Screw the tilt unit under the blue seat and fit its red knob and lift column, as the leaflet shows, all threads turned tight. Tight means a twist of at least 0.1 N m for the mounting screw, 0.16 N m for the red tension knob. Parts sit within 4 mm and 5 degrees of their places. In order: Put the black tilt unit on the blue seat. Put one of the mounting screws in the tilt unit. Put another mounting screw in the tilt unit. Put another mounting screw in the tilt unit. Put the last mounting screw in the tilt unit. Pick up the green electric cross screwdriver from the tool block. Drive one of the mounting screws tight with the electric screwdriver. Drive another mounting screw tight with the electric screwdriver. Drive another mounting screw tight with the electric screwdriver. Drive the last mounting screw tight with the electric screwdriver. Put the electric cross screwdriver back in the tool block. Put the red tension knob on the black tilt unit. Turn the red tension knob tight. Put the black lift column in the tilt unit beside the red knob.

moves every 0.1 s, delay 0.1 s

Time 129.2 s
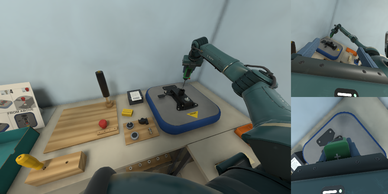C539 R576574416509588546598501479042e591544320 L423498293582507557558484420110e372561229 E479539

hold
hold
hold
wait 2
R499501499
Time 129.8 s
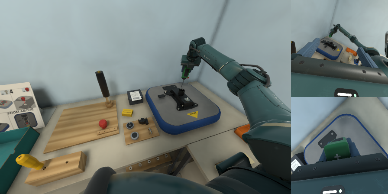C539 R575574418510588547598501479042e589544321 L423498293582507557557484420110e371561229 E479539

R499504500
R500505500
R500505500
R500505500
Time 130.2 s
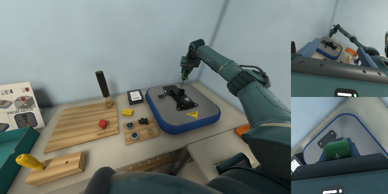C539 R575576418510588547598501479042e589545321 L423498293582507557557484420110e371561229 E479539

R500505501
R500505501
R500505500
R501506500500500499500
